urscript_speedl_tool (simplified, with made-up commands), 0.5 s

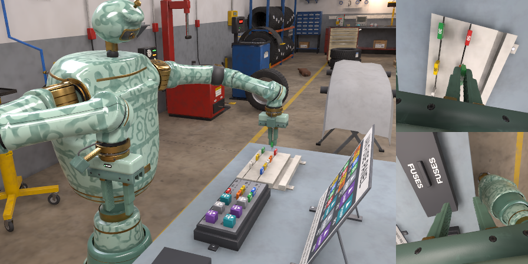R -180 397 679, -1 100 1, -92 -1 39, 40. L 295 521 1378, 1 100 0, 90 -1 -44, 7. Base. Camera 618, -1 32 95, 100 3 0

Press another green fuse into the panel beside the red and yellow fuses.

right: speedl(in_tool([0.000, 0.000, 0.000, 0.00, 0.00, 0.00]), a=5)
right: rq_move(163)
left: speedl(in_tool([-0.202, -0.018, -0.043, 0.00, 0.00, 0.00]), a=5)
left: rq_move(254)
set_base([0.000, 0.000, 0.000])
